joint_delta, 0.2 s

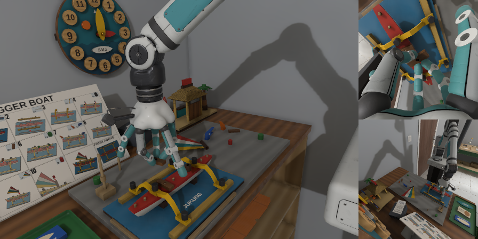R joints -28 24 104 -1 52 109, 526 244 143, 1 -1 -100, 15 -99 1, 14, tips 0 -16 147, 93 -30 143, 8 11 146, -8 12 146, -98 -31 142. Torso joints 661. Base. Camera 119 589 432, 64 -69 -35, -75 -66 -6

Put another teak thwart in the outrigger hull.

R448512493505494604487t500507496i500500500m499495497r501495498l495499496
